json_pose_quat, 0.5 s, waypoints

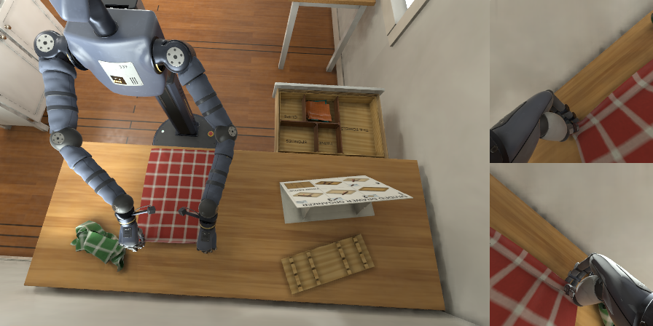R 728 60 174, 17 1 -99, 98 7 17, 0, tips 16 42 123, 21 57 125, 5 56 125, -12 52 122, -28 54 109. L 728 332 172, 17 -1 -98, -98 7 -17, 0, tips 14 -39 125, 21 -51 126, 4 -49 126, -12 -47 121, -27 -49 109. Base. Camera 681 488 1202, -30 0 -95, -5 100 1
{"right": {"position": [0.728, 0.060, 0.174], "rotation": [0.058, 0.680, 0.729, 0.063], "gripper": 0.000, "thumb": [0.016, 0.042, 0.123], "index": [0.021, 0.057, 0.125], "middle": [0.005, 0.056, 0.125], "ring": [-0.012, 0.052, 0.122], "little": [-0.028, 0.054, 0.109]}, "left": {"position": [0.728, 0.332, 0.172], "rotation": [0.060, -0.678, 0.730, -0.064], "gripper": 0.000, "thumb": [0.014, -0.039, 0.125], "index": [0.021, -0.051, 0.126], "middle": [0.004, -0.049, 0.126], "ring": [-0.012, -0.047, 0.121], "little": [-0.027, -0.049, 0.109]}, "base": [0.000, 0.000, 0.000]}

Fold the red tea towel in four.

{"right": {"rotation": [0.059, 0.680, 0.728, 0.064], "gripper": 0.025, "thumb": [0.015, 0.023, 0.125], "index": [0.021, 0.071, 0.126], "middle": [0.004, 0.070, 0.126], "ring": [-0.012, 0.068, 0.122], "little": [-0.028, 0.069, 0.109]}, "left": {"position": [0.728, 0.333, 0.174], "rotation": [0.061, -0.678, 0.730, -0.064], "gripper": 0.022, "thumb": [0.015, -0.024, 0.124], "index": [0.021, -0.070, 0.126], "middle": [0.004, -0.067, 0.125], "ring": [-0.013, -0.073, 0.123], "little": [-0.029, -0.070, 0.110]}, "base": [0.001, 0.000, 0.001]}
